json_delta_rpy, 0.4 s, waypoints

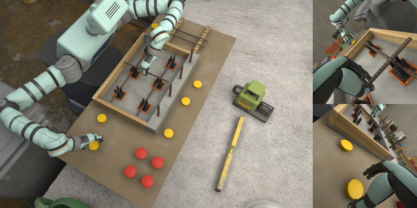R 437 -452 240, 1 0 -100, 50 87 0, 66, tips 12 0 105, 18 78 106, 3 78 106. L 470 -18 288, -5 1 -100, 6 100 0, 5, tips 13 -28 104, 18 -46 105, 3 -45 105. Base. Camera 844 -593 1217, -22 41 -88, 88 48 0

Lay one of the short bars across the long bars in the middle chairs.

{"right": {"position": {"x": -0.3, "y": -0.1, "z": 0.1}, "thumb": {"thumb_x": 0.1, "thumb_y": 0.1, "thumb_z": 0.0}, "index": {"index_x": -0.1, "index_y": -0.4, "index_z": -0.1}, "middle": {"middle_x": 0.0, "middle_y": -0.6, "middle_z": 0.0}}, "left": {"position": {"x": -0.3, "y": 0.3, "z": -21.5}, "grip": 0.00, "thumb": {"thumb_x": -0.4, "thumb_y": -8.1, "thumb_z": -2.5}, "index": {"index_x": -0.4, "index_y": 4.3, "index_z": -1.5}, "middle": {"middle_x": 0.5, "middle_y": 3.6, "middle_z": -1.6}}}
